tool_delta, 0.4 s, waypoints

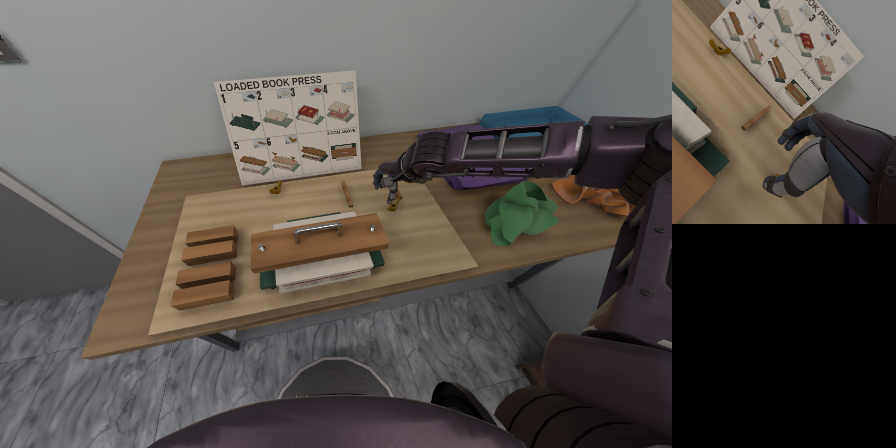R 125 414 419, 0 100 0, -33 0 94, 44, tips 12 11 104, 20 67 105, 6 67 105, -8 34 56, -18 33 50. Base. Camera 529, 0 80 61, 100 0 0

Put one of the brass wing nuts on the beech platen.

R440523551499500497501t500500500i500500500l500500500 B500500500
